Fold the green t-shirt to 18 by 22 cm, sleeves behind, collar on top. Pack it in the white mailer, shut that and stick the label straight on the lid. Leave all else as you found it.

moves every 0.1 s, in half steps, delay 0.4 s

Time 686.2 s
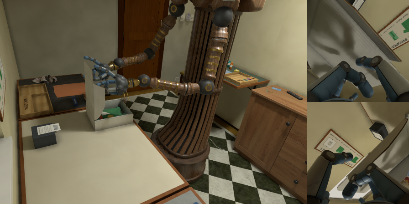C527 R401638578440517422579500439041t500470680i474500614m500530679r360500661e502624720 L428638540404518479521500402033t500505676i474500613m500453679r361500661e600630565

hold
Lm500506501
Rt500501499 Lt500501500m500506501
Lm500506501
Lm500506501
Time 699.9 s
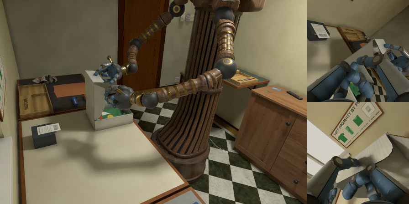C527 R422624553428498431499600499000t500494675i474500614m501510681r360500661e472605704 L448633505417526550478403513002t500509676i474500613m500488679r361500661e599577501

R494514501495500507500
R496512501497500504500
R498510502500500502500
hold
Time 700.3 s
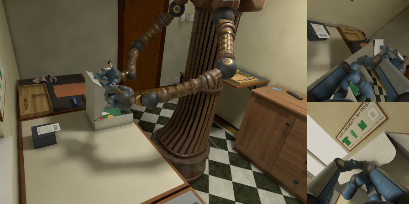C527 R420627552429486431488599493000t500498674i474500614m502514683r360500661e474607701 L448633505417526550478403513002t500509676i474500613m500488679r361500661e599577501

hold
R501504504503502494500
R503502505506502491500
R505498507509500487500
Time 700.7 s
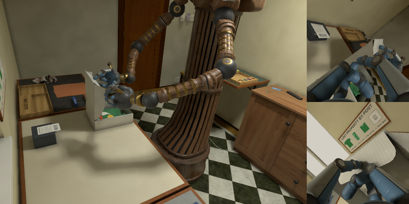C527 R420628552430481431484598490000t500498674i474500614m502514683r360500661e474607699 L448633505417526550478403513002t500509676i474500613m500488679r361500661e599577501

R507494507509500485500
R507492507509500483500
R505490507509500483500
R503486507509500483500
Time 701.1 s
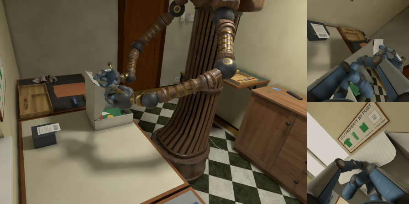C527 R420628552429485431487599492000t500498674i474500614m502514683r360500661e475607701 L448633505417526550478403513002t500509676i474500613m500488679r361500661e599577501

R503484507509500483500
R501482504509502483500e485486501
R501482504509500483500e484484499
R501482504509500485500
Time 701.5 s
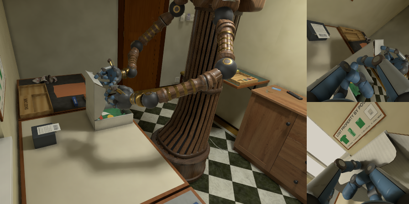C527 R421626553428498431498600499000t500500673i474500614m502515683r360500661e473606705 L448633505417526550478403513002t500509676i474500613m500488679r361500661e599577501

R499480504507500485500
R502484500506500489500
R502488502503500493500
hold
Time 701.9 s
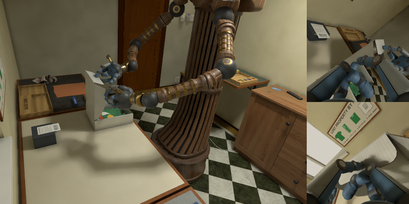C527 R422623553428512431510599506000t500502671i474500614m502516683r360500661e469602706 L448633505417526550478403513002t500509676i474500613m500488679r361500661e599577501

R501498504500500498500
hold
R500498502
Rt500487509m500506501
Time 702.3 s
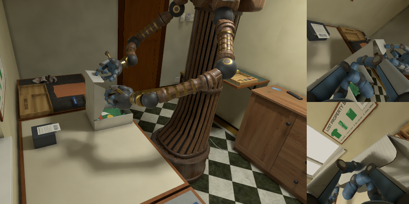C527 R422620553430520432518598510000t500502671i474500614m502516684r360500661e466599706 L448633505417526550478403513002t500509676i474500613m500488679r361500661e599577501

Rt500490503
Rt500490503m499506501
Rt500489503m499506501
Rt500490502m499506500
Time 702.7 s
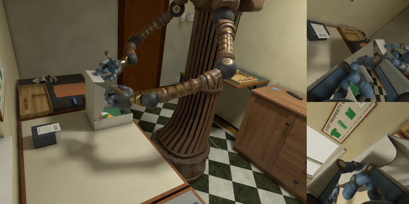C527 R422620553430520432518598510000t500502671i474500614m502516684r360500661e466599706 L448633505417526550478403513002t500509676i474500613m500488679r361500661e599577501

Rt500490502m500506500
Rt500489502m500503500
Rt500490501m500500499
Rt500490501
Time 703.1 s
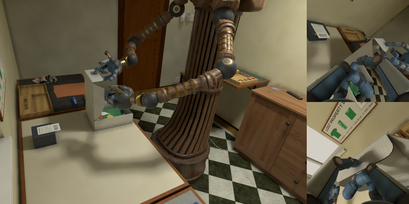C527 R422620553430520432518598510016t500487678i474500614m501523685r360500661e466599706 L448633505417526550478403513002t500509676i474500613m500488679r361500661e599577501

Rt500492500m500503499
Rt500498498m500506500
Rt500502498m499506500
Rt500502499m499506500
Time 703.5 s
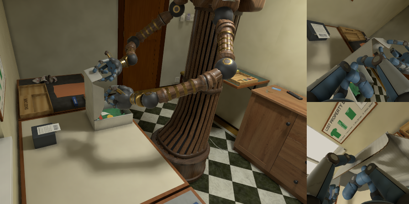C527 R422620553430520432518598510032t500474679i474500614m501526684r360500661e466599706 L448633505417526550478403513002t500509676i474500613m500488679r361500661e599577501

R503496505t500499501
R509490508t500499501m500503499
R518484514m500500499
R530480524m500499498
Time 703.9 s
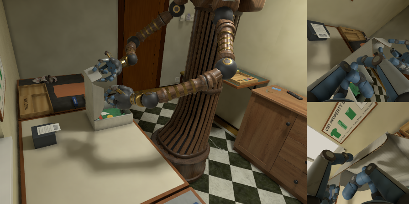C527 R422620553430520432518598510040t500471678i474500614m500531683r360500661e466599706 L448633505417526550478403513002t500509676i474500613m500488679r361500661e599577501

R540478534m500498498
R542480545500498500500m500498498
R537488550500494502500m500497498
R514498556502486502500
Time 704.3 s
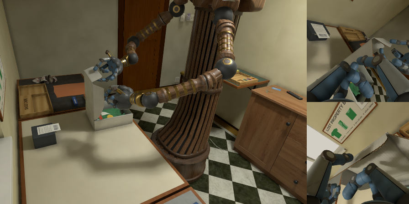C527 R424618555430520432518598510043t500470679i474500614m500534682r360500661e466599708 L448633505417526550478403513002t500509676i474500613m500488679r361500661e599577501

R491506559502478502500m500499499
R475514567502474502500
R470522572504472503500
R469524576504472503500
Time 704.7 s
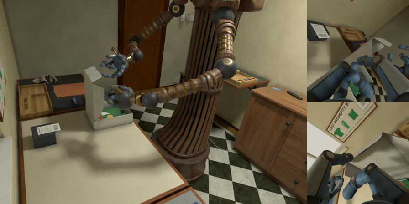C527 R433615564432520429517598511040t500470679i474500614m500530680r360500661e467598720 L448633505417526550478403513002t500509676i474500613m500488679r361500661e599577501

R467526575504472503500
R465526575504472501500
R461526576502472500500
R451528576502472498500
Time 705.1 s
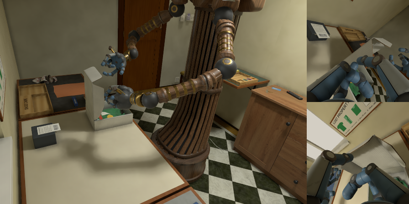C527 R428619578446520418512598516039t500471679i474500614m500530679r360500661e465587742 L448633505417526550478403513002t500509676i474500613m500488679r361500661e599577501

R441530574504472499500
R437528563504474499500
R438526545502474498500
R444518518502476498500e478502465
